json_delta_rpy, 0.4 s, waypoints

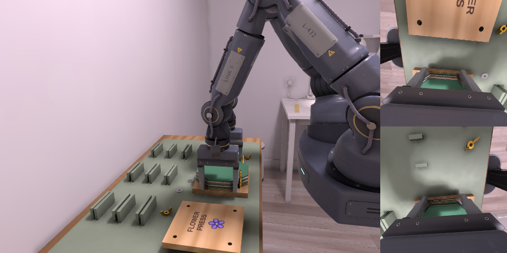R 407 -89 864, 0 1 -100, -100 0 0, 84. L 407 84 864, 0 0 -100, 100 0 0, 84. Base. Camera 299 776 1252, 25 -93 -28, -97 -24 -5

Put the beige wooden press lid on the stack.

{"right": {"position": {"x": -0.5, "y": -3.7, "z": 46.4}, "rotation": {"roll": -0.1, "pitch": 0.0, "yaw": 0.0}}, "left": {"position": {"x": -0.8, "y": 18.0, "z": 46.5}}}
